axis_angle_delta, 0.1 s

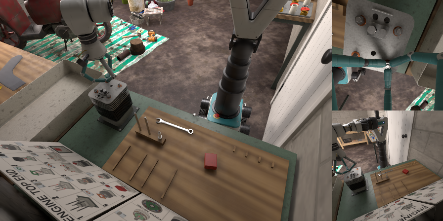R 458 -521 149, 0 0 -100, -41 -91 0, 8, tips 0 -10 166, 9 5 167, -9 6 167. Base. Camera 905 -74 662, -57 -25 -78, -32 94 -7

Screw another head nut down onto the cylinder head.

position: 0.0 0.0 0.1; rotation: -0.02 -0.02 -1.00 13.8; gripper: 0.0; thumb: 0.0 0.6 -0.3; index: -0.9 -0.5 -0.6; middle: 0.9 -0.5 -0.6
base: 0.0 0.0 0.0
